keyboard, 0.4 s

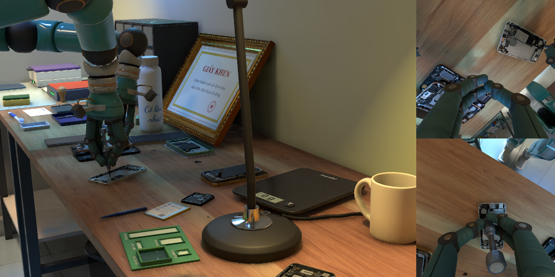R -220 338 1177, 1 100 0, -84 1 55, 3, tips 0 -9 145, 12 9 146, -12 13 145. L -232 335 1341, -20 95 -23, -33 -29 -90, 0, tips 0 6 145, 12 -4 146, -12 -3 146. Base. Camera 391, -1 25 97, 100 2 0

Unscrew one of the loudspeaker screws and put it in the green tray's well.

R> a1 r4 x3 thumb 0 -5 3 index 0 3 1 middle 0 3 2
